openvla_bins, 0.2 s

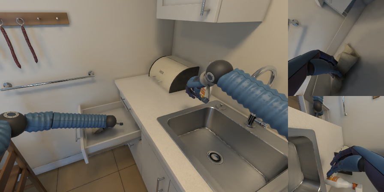R 274 5 714, 39 55 74, -67 -38 64, 18, tips 15 25 144, 23 58 142, 6 58 142, -11 58 138. L -325 251 1126, -35 72 61, 39 70 -60, 2, tips 15 -35 143, 23 -52 142, 7 -51 143, -11 -46 138. Camera 1457, 0 -86 -51

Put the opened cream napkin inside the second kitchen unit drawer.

128 128 128 128 128 128 38 128 128 128 128 128 128 128 128 128 128 128 128 129 131 128 134 132 125 0 128 128 128 128 128 128 128 128 128 128 128 128
